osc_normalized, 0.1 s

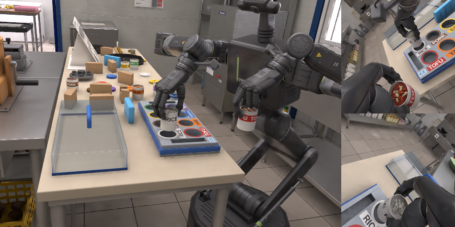R 575 86 108, 0 0 -100, 100 4 0, 44, tips 16 17 124, 24 75 125, 7 76 125, -10 43 56, -22 42 50. L 423 266 154, 0 0 -100, -94 34 0, 44, tips 15 -15 124, 24 -75 125, 7 -74 125, -10 -43 56, -22 -42 51. Base. Camera 1100 784 457, -56 -74 -37, -81 58 8

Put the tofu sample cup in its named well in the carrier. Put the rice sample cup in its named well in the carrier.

[0.006, 0.001, -0.039, 0.000, 0.000, 0.000, 0.38, 0.000, 0.000, 0.000, 0.000, 0.000, 0.000, 0.000, 0.000, 0.000, 0.000, 0.000, 0.000, 0.000, 0.000, 0.000, 0.000, 0.000, 0.000, 0.000, 0.000, 0.000, 0.38, 0.000, 0.000, 0.000, 0.000, 0.000, 0.000, 0.000, 0.000, 0.000, 0.000, 0.000, 0.000, 0.000, 0.000, 0.000, 0.000, 0.000, 0.000]
